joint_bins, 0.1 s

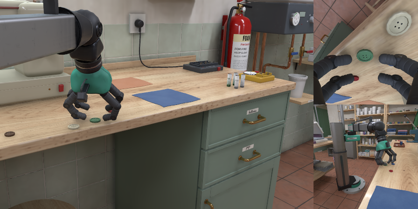R joints 94 201 227 4 -67 -99, -13 -1002 10, 3 -39 -92, 100 7 0, 41, tips 18 -28 131, 18 28 131, -18 28 131, -18 -28 131. Torso joints 756. Camera -254 -234 289, 11 -95 -30, -99 -12 3

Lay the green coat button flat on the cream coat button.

128 128 128 128 127 127 82 128 128 128 128 128 128 128 128 128 128 128 128 128
